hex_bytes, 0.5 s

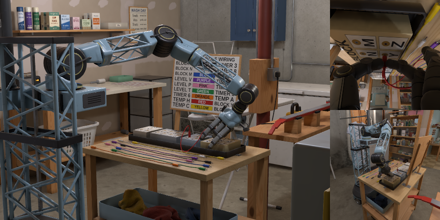R 252 526 2352, -45 81 37, -64 0 -77, 3, tips 0 -15 159, 30 94 177, 0 12 162, -30 95 177. Base. Camera 607, 0 16 99, 100 1 0

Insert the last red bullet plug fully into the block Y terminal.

81E7FD823800800800FFF800867799800800800800774759800800800800800800
